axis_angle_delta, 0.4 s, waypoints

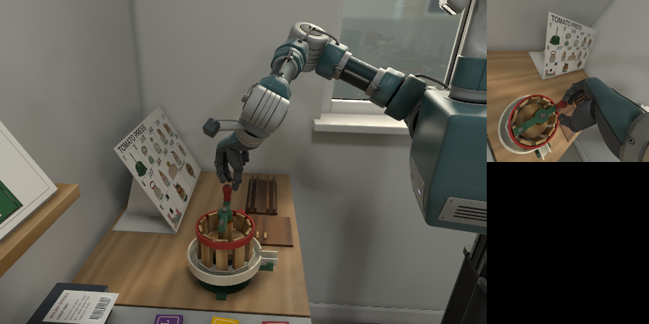R 492 17 244, 0 0 -100, 71 -71 0, 28, tips 15 26 124, 24 68 125, 7 69 125, -10 41 59, -21 40 54. Base. Camera 292 682 609, 23 -88 -42, -97 -26 2

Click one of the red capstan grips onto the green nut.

position: -0.3 0.2 -1.5; rotation: -0.11 0.99 -0.02 0.1; gripper: 3.0; thumb: 0.0 -0.1 0.0; index: 0.0 0.1 0.0; middle: 0.0 0.0 0.0; ring: 0.0 -0.1 0.5; little: 0.0 -0.1 0.4
base: 0.0 0.0 0.0
